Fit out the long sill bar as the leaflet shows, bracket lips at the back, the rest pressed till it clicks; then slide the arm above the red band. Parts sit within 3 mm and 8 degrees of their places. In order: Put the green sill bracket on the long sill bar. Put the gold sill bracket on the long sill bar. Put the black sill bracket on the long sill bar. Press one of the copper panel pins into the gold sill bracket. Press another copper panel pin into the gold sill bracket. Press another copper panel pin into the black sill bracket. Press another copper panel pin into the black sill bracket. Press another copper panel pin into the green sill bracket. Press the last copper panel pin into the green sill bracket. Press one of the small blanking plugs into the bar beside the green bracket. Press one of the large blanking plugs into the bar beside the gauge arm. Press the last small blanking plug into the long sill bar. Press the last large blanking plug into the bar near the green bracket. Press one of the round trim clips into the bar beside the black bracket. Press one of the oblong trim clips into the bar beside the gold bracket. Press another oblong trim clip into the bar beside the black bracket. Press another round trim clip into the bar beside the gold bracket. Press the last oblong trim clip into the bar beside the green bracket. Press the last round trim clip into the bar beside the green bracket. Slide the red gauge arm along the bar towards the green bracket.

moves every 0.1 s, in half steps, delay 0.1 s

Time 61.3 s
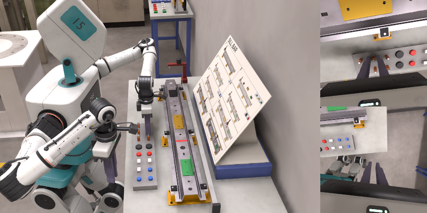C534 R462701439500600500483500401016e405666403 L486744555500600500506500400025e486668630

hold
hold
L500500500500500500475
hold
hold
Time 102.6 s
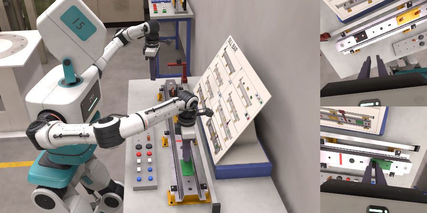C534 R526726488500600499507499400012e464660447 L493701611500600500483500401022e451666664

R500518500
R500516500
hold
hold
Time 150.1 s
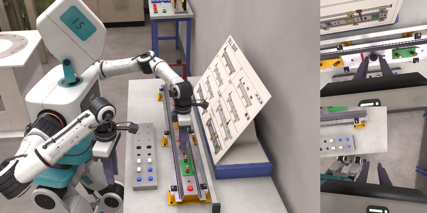C534 R463701439500600500483500401031e404664403 L524728510500600500507500400039e489663577

R505494485 L491480495
R510494476 L473486487
R512496470 L451500475
R509502480 L433514467
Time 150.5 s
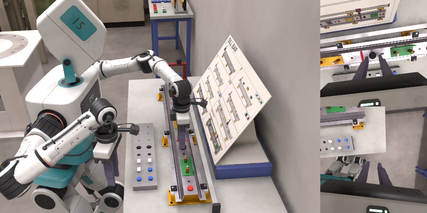C534 R464700435500600500483500401031e404664403 L521725509500600500507500400039e489661576

R503508491 L418526460e494492487
L413538459
R500502500 L413542457
L420544461
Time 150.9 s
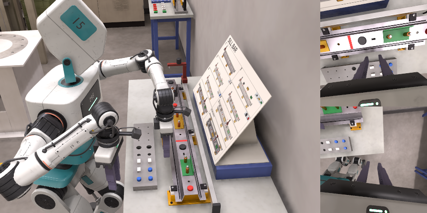C534 R465701432500600500483500401031e404665403 L504730500500600500507500400039e488660573

L435546468
R500500500 L460544481
L482540492
L494528498
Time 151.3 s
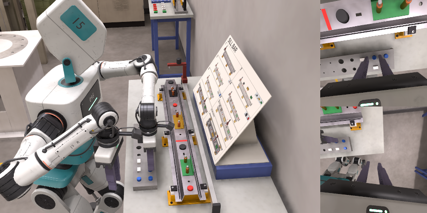C534 R465701432500600500483500401031e404665403 L490740493500600501507501400039e486663567

L500514500
L500506500
hold
hold
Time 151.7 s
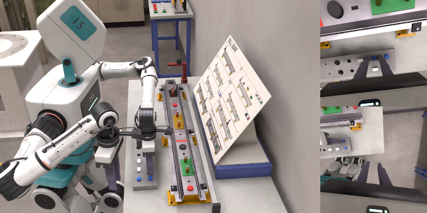C534 R465701432500600500483500401031e404665403 L489744493500600500507500400039e487665567

hold
L500500500500500500462
hold
hold
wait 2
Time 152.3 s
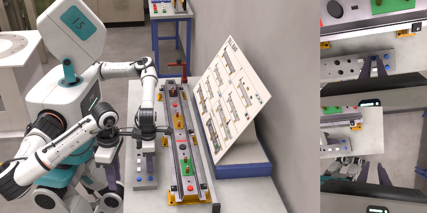C534 R465701432500600500483500401031e404665403 L489745493500600500507500400017e487665567

hold
L500498500
L500496500
L500488500
L500480500
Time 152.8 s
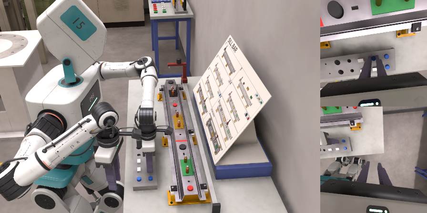C534 R465701432500600500483500401031e404665403 L489744493500600500507500400017e487665567

L502472507
L506462519
L512460540
L518466567
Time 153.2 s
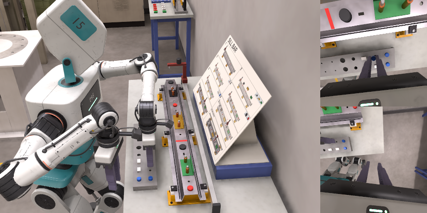C534 R465701432500600500483500401031e404665403 L490737496500600500507500400017e487662569

L522472587e514474585
L524474599e509476594
L528476602e506484597
L529478604e502492597
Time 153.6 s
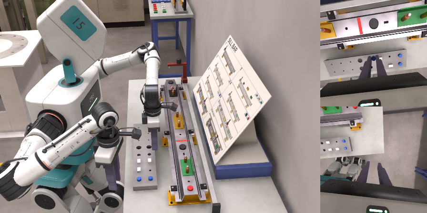C534 R465701432500600500483500401031e404665403 L495730515500600499507499400017e489656588

L529478604e494492595
L529480604
L528480606
L526480606
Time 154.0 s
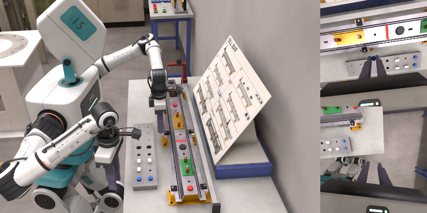C534 R465701432500600500483500401031e404665403 L502726539500600499507499400017e488655610

L527482604
L529482602e467504580
L529482604e462506576
L528484606e462512572
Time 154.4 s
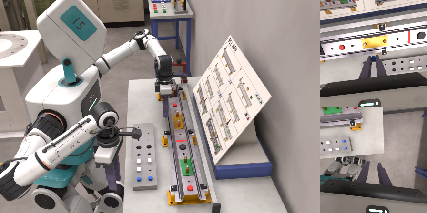C534 R465701432500600500483500401031e404665403 L508721562500600499507499400017e482657630

L529486604e462516565
L529486604e462518559
L526488601e462516551
L526490595
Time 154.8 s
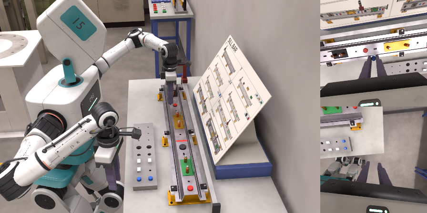C534 R465701432500600500483500401031e404665403 L514718585500600499507499400017e473660646

L522496579
L517504558
L511508537
L505510516
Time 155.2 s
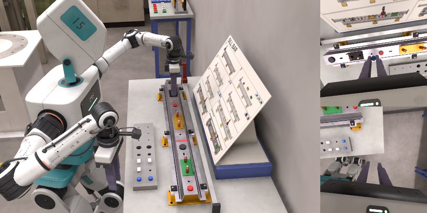C534 R465701433500600500483500401031e404665403 L518718601500600500507500400017e466664654

L501508504
L500504500
hold
hold
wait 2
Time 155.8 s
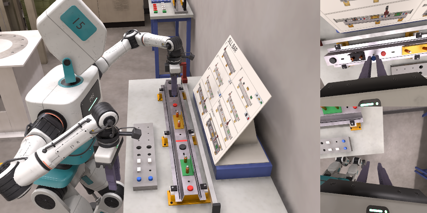C534 R465701432500600500483500401031e404665403 L518719602500600500507500400017e466665654

L500514500
L500528500
L500532500
L500526500498502499500
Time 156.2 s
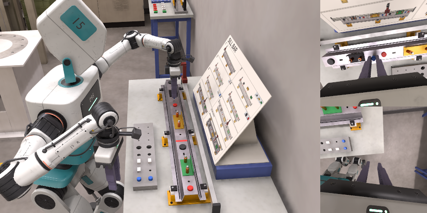C534 R465701432500600500483500401031e404665403 L518723602500600500507500400017e466666655

L500526500
L500528500
L500526500
L500522500
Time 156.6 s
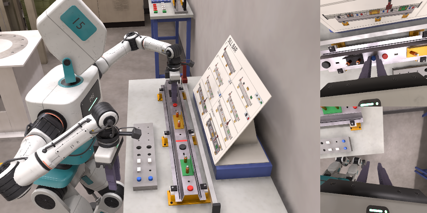C534 R465701433500600500483500401031e404665403 L518729602500600500506500400017e465669656

L500524500
L500524500
L500508500e498494499
L500492500
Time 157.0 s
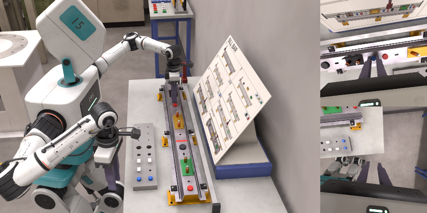C534 R465701432500600500483500401031e404665403 L518730602501600500506500400017e465669656

L500488500
hold
hold
hold
L501488498501498498517
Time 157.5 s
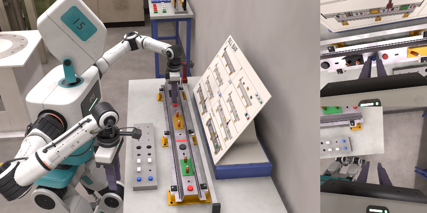C534 R465701433500600500483500401031e404665403 L518730602500600500506500400017e465668656

hold
hold
hold
L497502501
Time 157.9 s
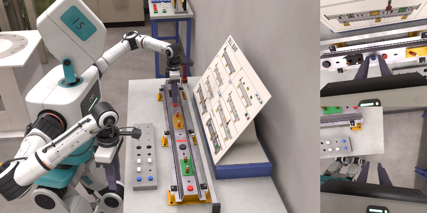C534 R465701432500600500483500401031e404665403 L518728602501600500507500400034e465668656

L497492497
L496482488
L490484467
L483492444
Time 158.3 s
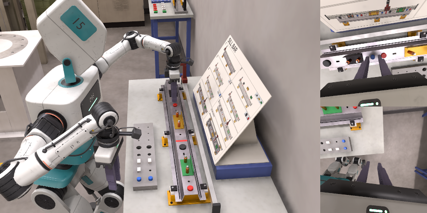C534 R465701432500600500483500401031e404665403 L518726601501600500507500400034e465667655

L476500420
L470504406
L468508399e541478446
L468512399e541476440
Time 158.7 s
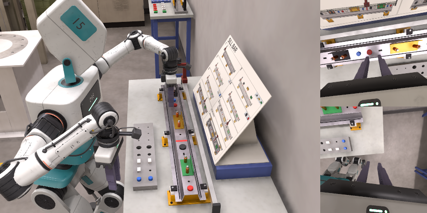C534 R465701432500600500483500401031e404665403 L513725585501600500507500400034e472664648

L469512397e540480435
L469514397e540488429
L468514399e538492424
L468516399e533490418
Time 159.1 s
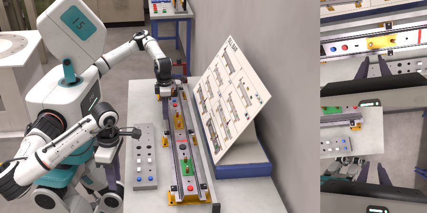C534 R465701432500600500483500401031e404665403 L506728562501600501507501400034e482659633

L468516399e528490415
L470516400e525496411
L471518398e520500408
L470520400e514502406
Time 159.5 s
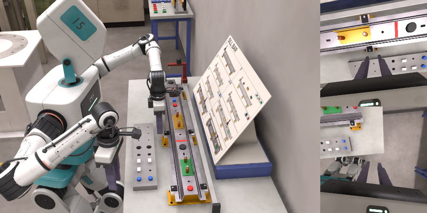C534 R465701432500600500483500401031e404665403 L499731539500600501507501400034e488657613

L470520400e508506406
L471520402e502510406
L472524413e497514413
L478526427e495514431
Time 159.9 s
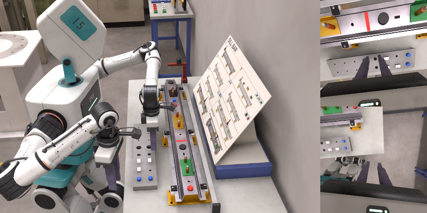C534 R465701432500600500483500401031e404665403 L492736517500600501507501400034e491659591

L488530454
L495532477
L499524491
L498516499
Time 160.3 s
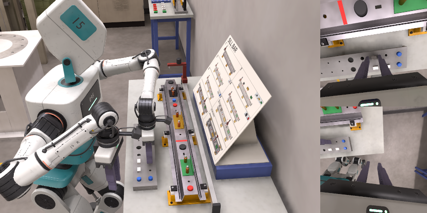C534 R465701432500600500483500401031e404665403 L489742505500600500507500400034e490662579

hold
hold
hold
L500500500500502500466
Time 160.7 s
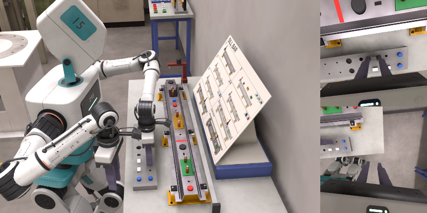C534 R465701432500600500483500401031e404665403 L489745505500600500507500400034e490663579

hold
hold
hold
hold
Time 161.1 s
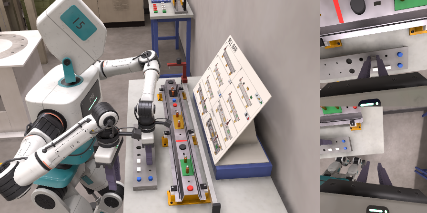C534 R465701432500600500483500401031e404665403 L489745505500600500506500400021e490663579

hold
L500498500
L501496498
L503490499
L500482500
L502472507
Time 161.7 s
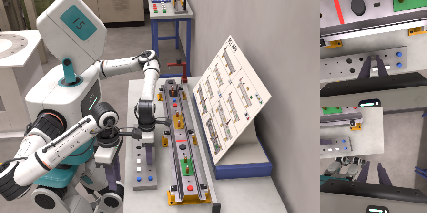C534 R465701432500600500483500401031e404665403 L489743505500600500506500400021e490663579

L506462515
L513458532
L524462554
L532466574
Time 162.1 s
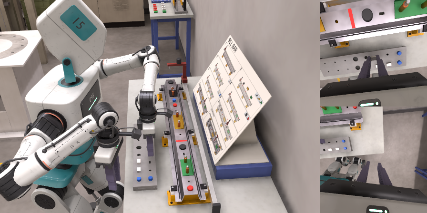C534 R465701432500600500483500401031e404665403 L491735510501600500506500400021e490659584

L535468585
L538470590e495488587
L539472593e489490585
L539474593e486494582
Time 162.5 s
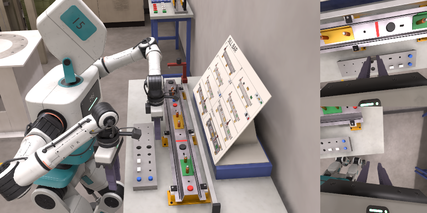C534 R465701432500600500483500401031e404665403 L499728530501600499506499400021e490656602

L539476593e483498578
L539476593
L539476593
L539478593
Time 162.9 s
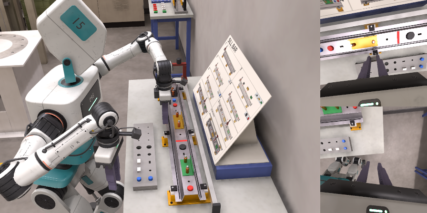C534 R465701432500600500483500401031e404665403 L507722550500600499506499400021e486656621

L539480593
L538484588e475506551
L535486579e475504542
L527494566e480506534
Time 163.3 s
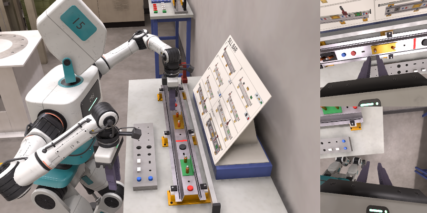C534 R465701433500600500483500401031e404665403 L516718571500600499506499400021e480658635

L520502549
L513508530
L506510513
L501508503
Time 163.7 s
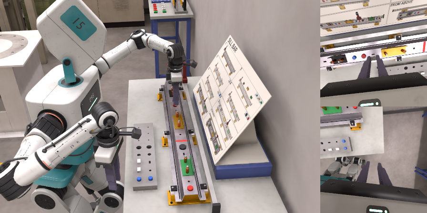C534 R465701433500600500483500401031e404665403 L520719580500600500506500400021e476660641

hold
hold
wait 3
L500516500499498502500
L500530500
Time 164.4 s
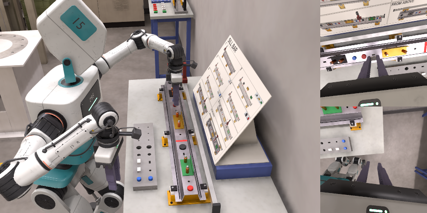C534 R465701432500600500483500401031e404665403 L520719580500600500506500400021e476661641

L500532500
L500526500
L500526500
L500526500
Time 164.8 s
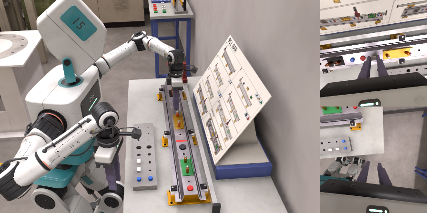C534 R465701432500600500483500401031e404665403 L519726580499600500507500400021e477663642

L500524500
L500522500
L500524500
L500524500
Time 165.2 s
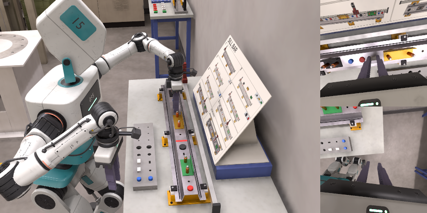C534 R465701432500600500483500401031e404665403 L519729580500600500507500400021e477665642

L502510501
L500494500
L500492500
hold
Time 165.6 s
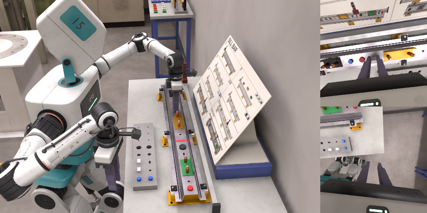C534 R465701432500600500483500401031e404665403 L519729580500600500507500400021e477665642

hold
hold
L500490500500500500513
hold
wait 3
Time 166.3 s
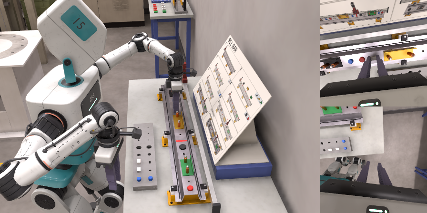C534 R465701433500600500483500401031e404665403 L519729580500600500507500400021e477665642

hold
L498498499
hold
L498502499
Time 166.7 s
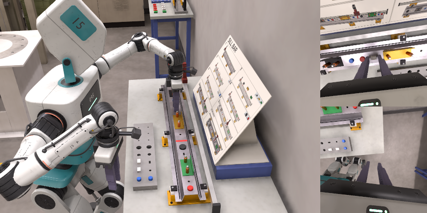C534 R465701432500600500483500401031e404665403 L520728580500600500507499400034e477664642

L496490499
L491480495
L475482481e497482495
L456488467
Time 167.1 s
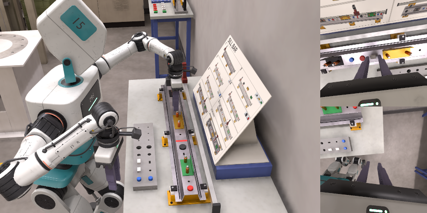C534 R465701432500600500483500401031e404665403 L519726579500600500507500400034e477664642

L439496448
L430506433
L428512424
L430514418e524480447
